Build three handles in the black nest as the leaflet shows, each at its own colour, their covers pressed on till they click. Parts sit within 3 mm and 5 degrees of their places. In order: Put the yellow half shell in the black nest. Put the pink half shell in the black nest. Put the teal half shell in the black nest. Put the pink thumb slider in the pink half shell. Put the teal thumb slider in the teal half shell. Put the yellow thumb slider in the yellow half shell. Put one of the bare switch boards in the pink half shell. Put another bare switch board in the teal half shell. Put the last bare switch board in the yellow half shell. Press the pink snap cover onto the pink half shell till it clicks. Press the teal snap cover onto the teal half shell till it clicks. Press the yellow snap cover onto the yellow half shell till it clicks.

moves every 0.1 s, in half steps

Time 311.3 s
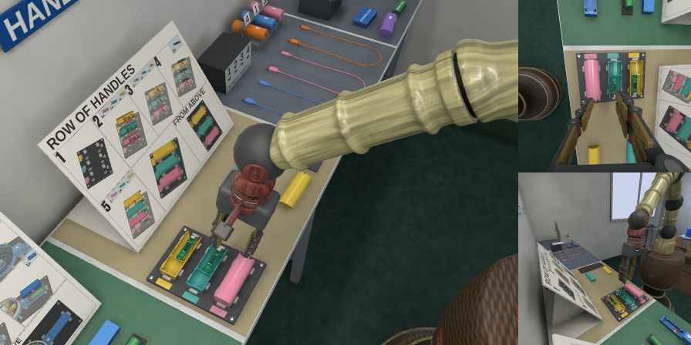C552 R490692362481598504413481545046e589565337

R503494611515502534500
R505500612515502524500
R505502612512502512500
R505506610508502499500
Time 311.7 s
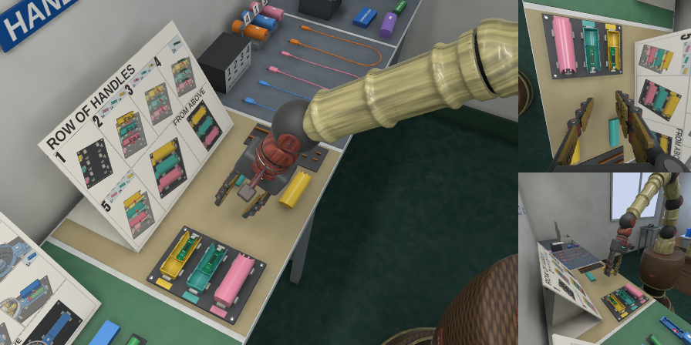C552 R491691385464592513418462543046e594565343

R505510612503502490500
R507514610497502479500
R509518608492502471500
R508522600488502468500
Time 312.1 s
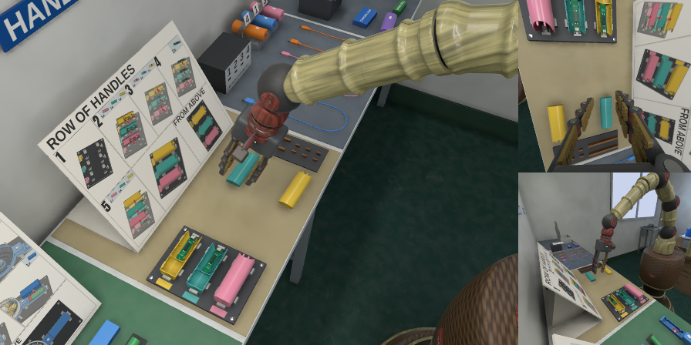C552 R491694404474596512415471544046e586572355

R508526588484502468500
R509528566484502470500
R506528545487500476500
R505522521494500487500
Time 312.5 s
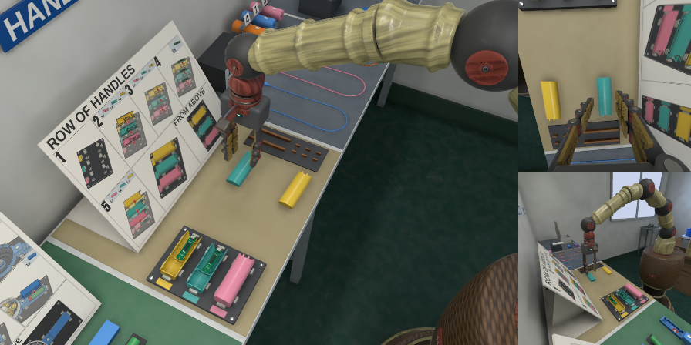C552 R492701422498600500412498547046e574586369

R503514506
R503504496
hold
R500498498
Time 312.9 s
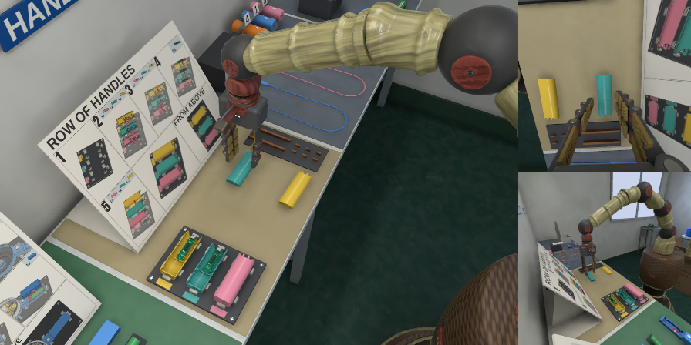C552 R493703423499600499412500547046e572588370

hold
hold
hold
R501494494
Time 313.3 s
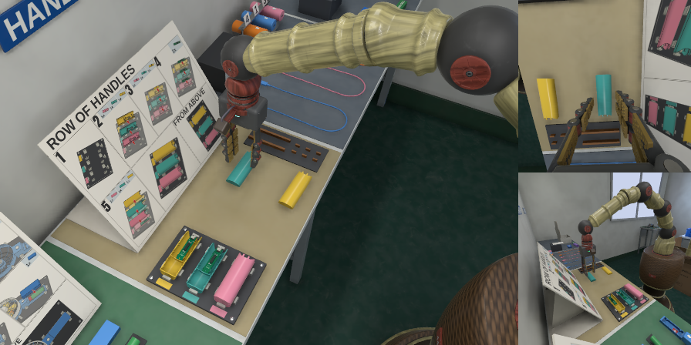C552 R493704423499600500412500547046e572588370

R501494492
hold
hold
hold
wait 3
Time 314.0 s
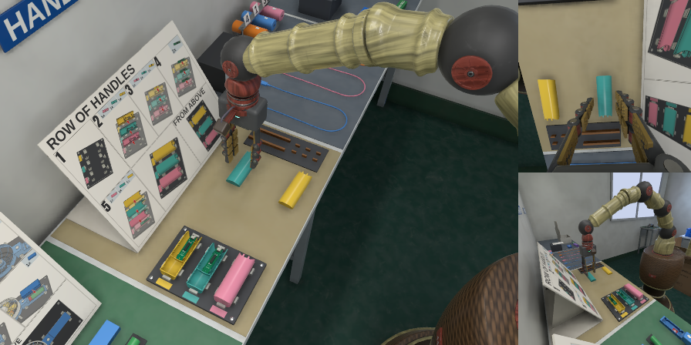C552 R493704423499600500412500547046e572588370

R500512498500500498500
R500528498
R500538498
R500530498
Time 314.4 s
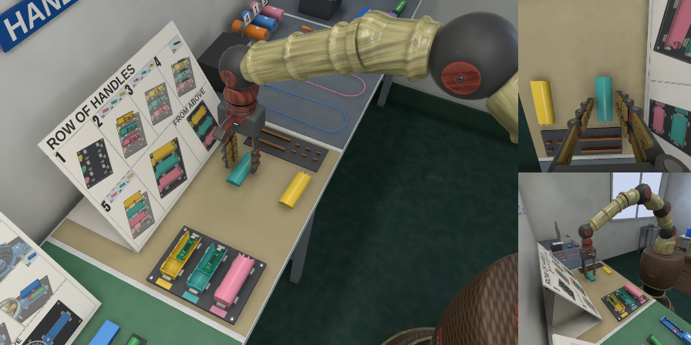C552 R492710423500600499411501547046e571591371

R502516498
hold
hold
R502496498500500500484
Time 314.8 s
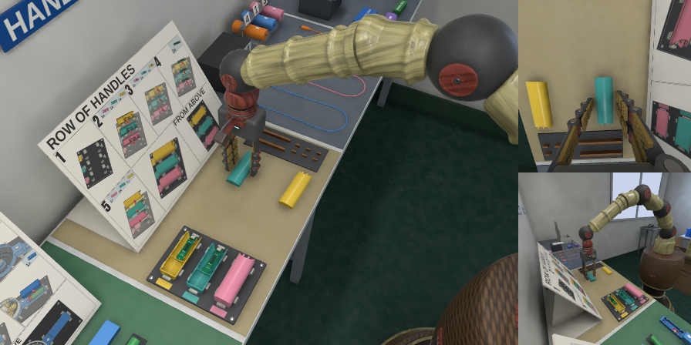C552 R492711423500600500412500547046e570592371

hold
hold
hold
hold
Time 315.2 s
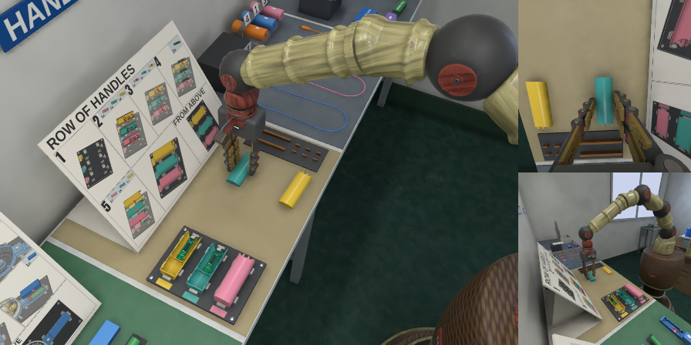C552 R492711423500600499412501547036e570592371

hold
hold
hold
R500496498502500500493
R502496498502500500504
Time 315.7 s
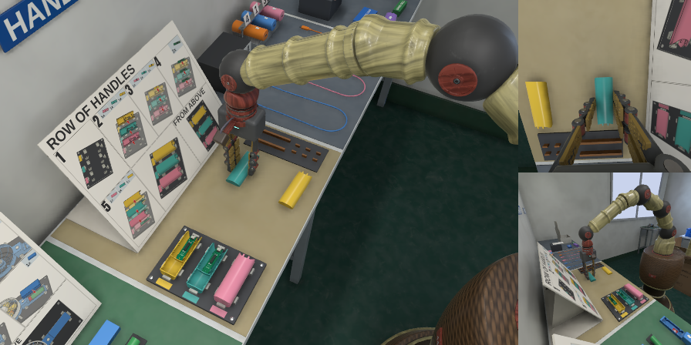C552 R492711423500600500411500547035e570592371

hold
R502496498
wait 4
R501480496
R501462492500500502500
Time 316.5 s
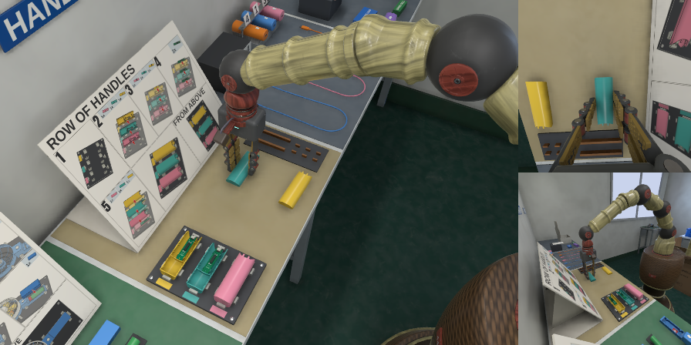C552 R492711423500600500412500547035e570591371

R495448477505500511500
R492448454512500518500
R482450425517500527500
R475458404516500532500
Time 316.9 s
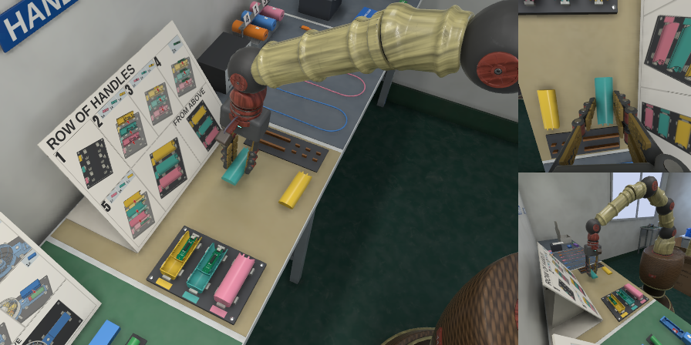C552 R491702417491599505412490546035e577580362

R473468391512498532500
R473478389508498527500
R473484389502498516500
R473488389495498503500
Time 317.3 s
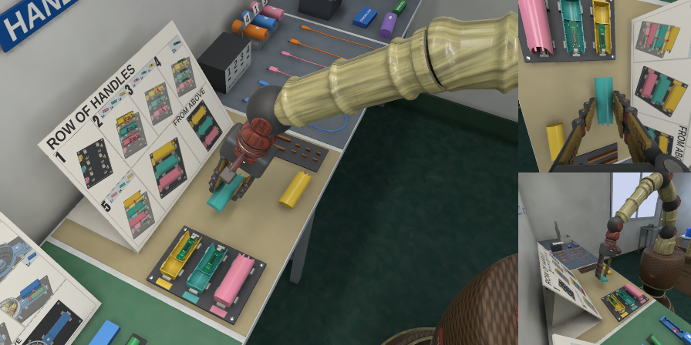C552 R484696392470594514416467544035e585571348

R473492387489498490500
R475498388486498482500
R476502394485498474500
R479506402486498468500
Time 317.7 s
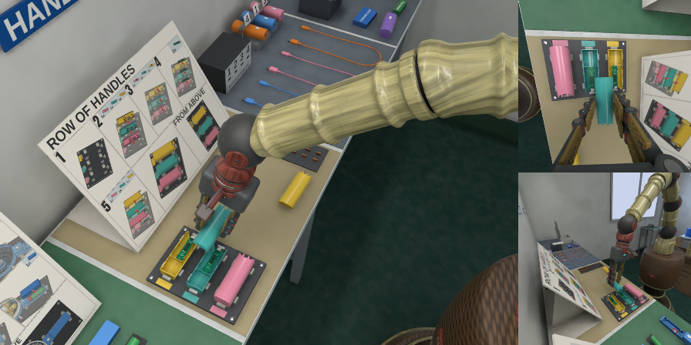C552 R479696369481598506413480545035e579572341

R485510419489500466500
R490516440490500470500
R496516467
R500514488
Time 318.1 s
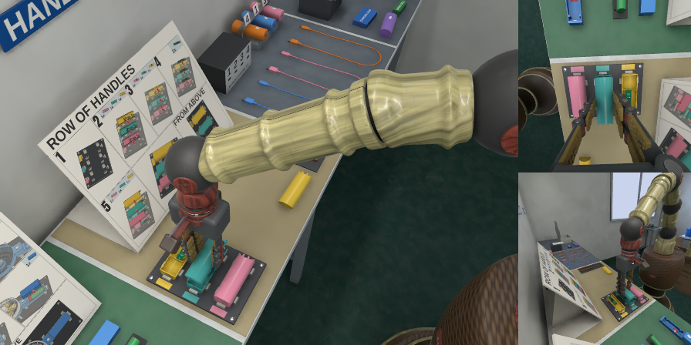C552 R476699356499600501411499545035e568580337

R504504499498500500500
R504500501
hold
hold
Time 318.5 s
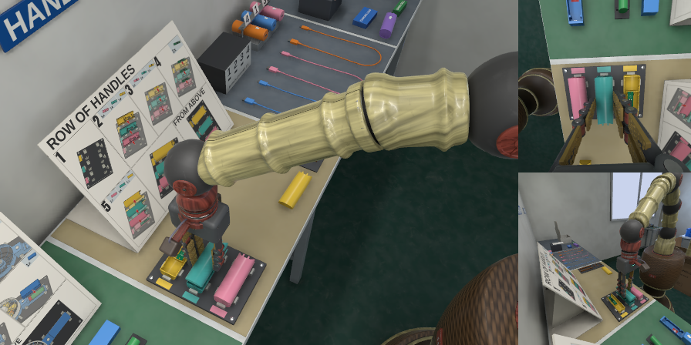C552 R476701355500600500411501545035e567580338

hold
hold
R504496503
R503496505
R503496505
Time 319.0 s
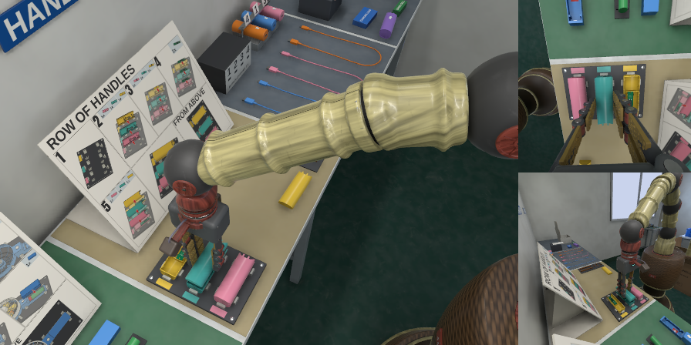C552 R476701356500600500411500545035e567580338

hold
hold
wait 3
R502508502
R502518502500500502500
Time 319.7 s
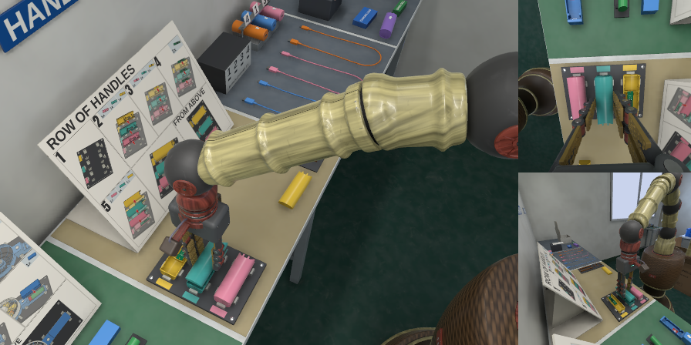C552 R476702356500600500411500545035e567581338

R502522502
R502516500
R504516501
R504518501
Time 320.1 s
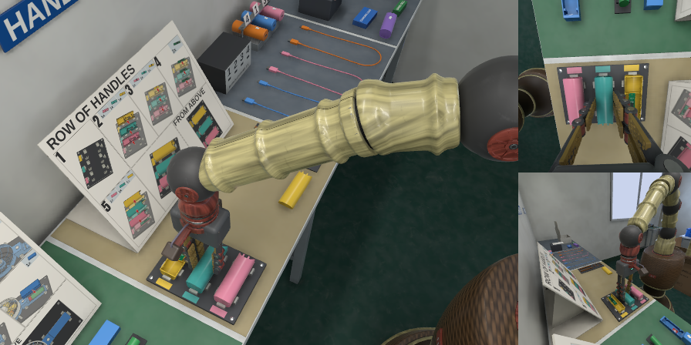C552 R476705356500600500411500545035e566582338

R504526501
R504532501
R504534503
hold
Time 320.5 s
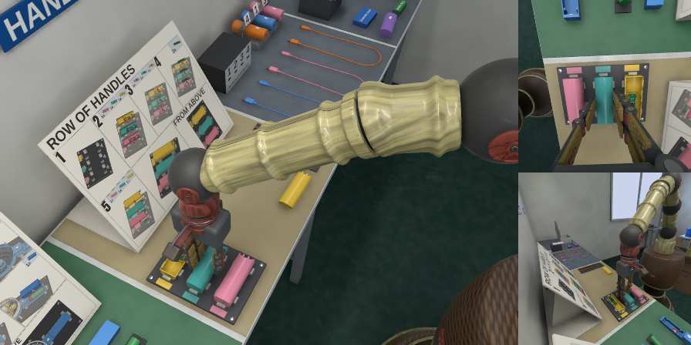C552 R476705356499600500411499545035e565583338

hold
R504516501
R504504501500500500511
R504500501
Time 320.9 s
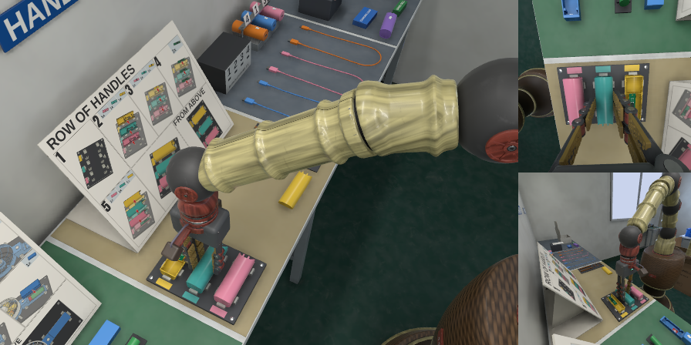C552 R476705356500600499411500545035e565583338

hold
hold
hold
hold
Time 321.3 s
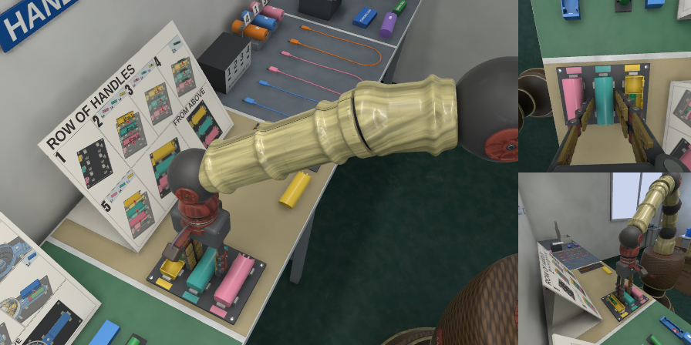C552 R476706356500600500411500545046e566582338

R502494502
R502482502
R502468502
R502460500
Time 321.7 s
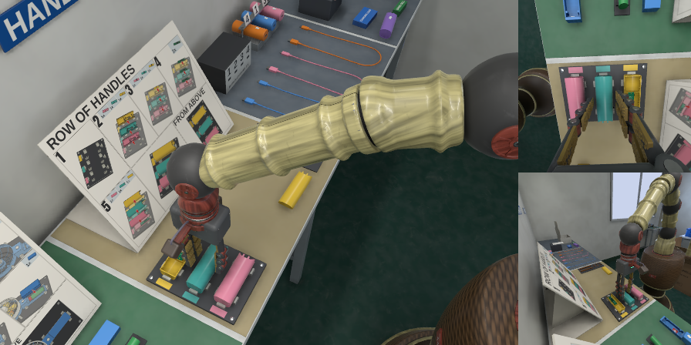C552 R476702356499600500411500545046e567581338

R504466501
R502480500
hold
R502496502
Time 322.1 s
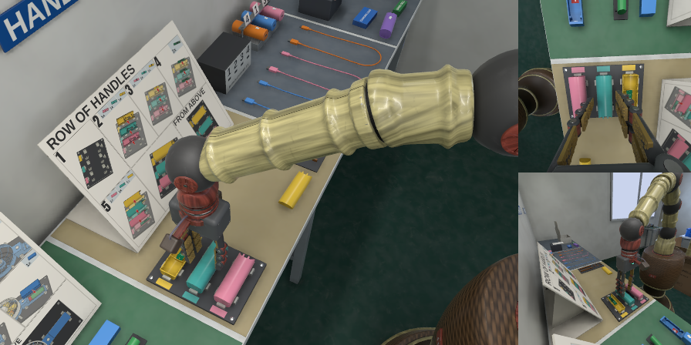C552 R476699356499600500411500545046e568579338

hold
hold
hold
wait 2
R502484500
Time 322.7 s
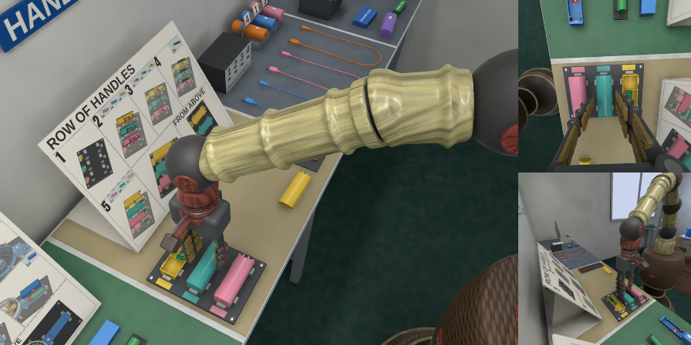C552 R476699356500600500411500545046e568579338

R505472505502500502500
R518464519503500510500
R535468537505500521500
R556474560508502529500
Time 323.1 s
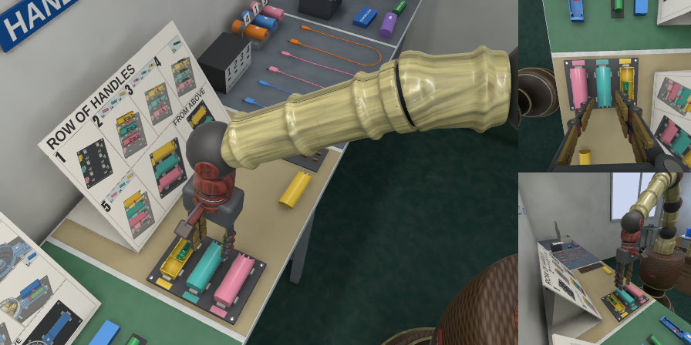C552 R480693361490599502411490545046e576573338

R572482577511502534500
R579490586512502530500
R579498588513504524500
R577506587511504512500
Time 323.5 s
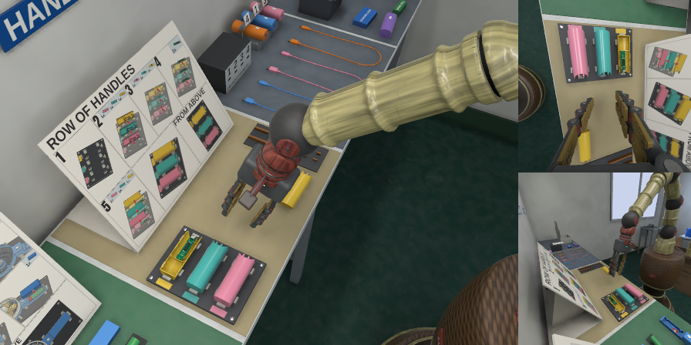C552 R494691376471595510416470546046e595564340

R579510586506504499500
R579510586500504488500
R581516586495504479500
R578520581490502470500
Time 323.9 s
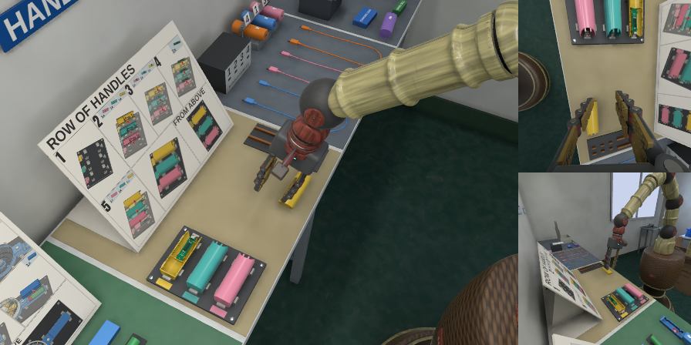C552 R512695396479597510415476548046e600563346

R573526573487502466500
R557530556486502468500
R543532540487502474500
R523524521492502483500
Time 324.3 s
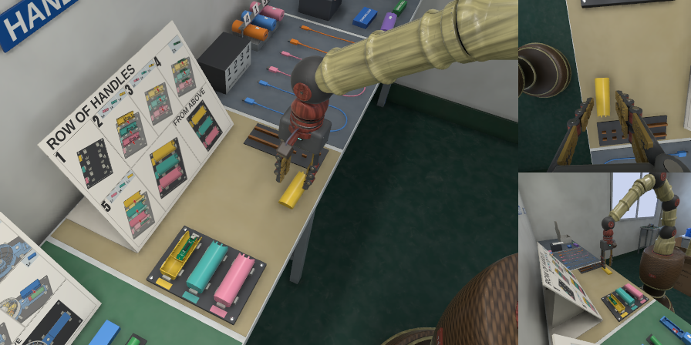C552 R523702407498600500413498550046e594569357

R511518508
R504508499500500498500
hold
hold
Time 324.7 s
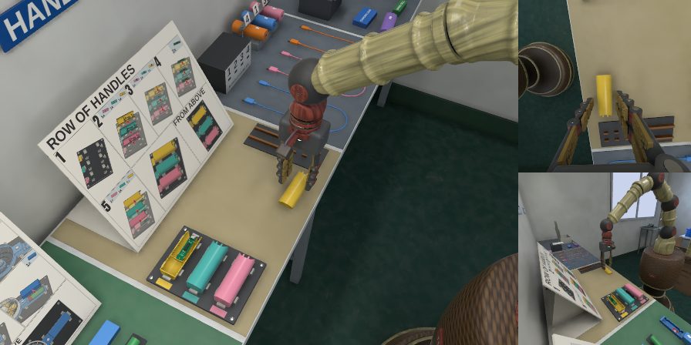C552 R523704408500600500413500550046e592570359

hold
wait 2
R499496496
R499498494
hold
